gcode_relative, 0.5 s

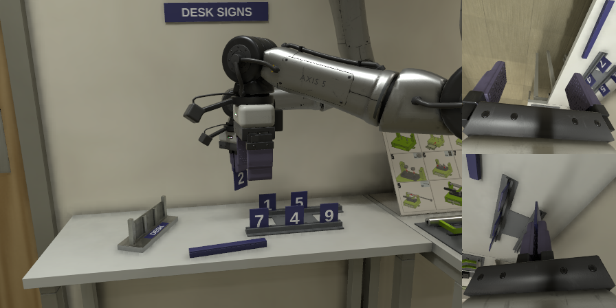R 250 -295 166, -5 -4 -100, 61 -79 0, 3. L 277 59 260, 0 0 -100, 0 -100 0, 94. Base. Camera 388 650 413, -12 -97 -22, -99 13 -3

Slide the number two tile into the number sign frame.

T1 G91 G1 X118.0 Y15.5 Z-0.2 A-0.9 B1.1 C15.1 S1.2
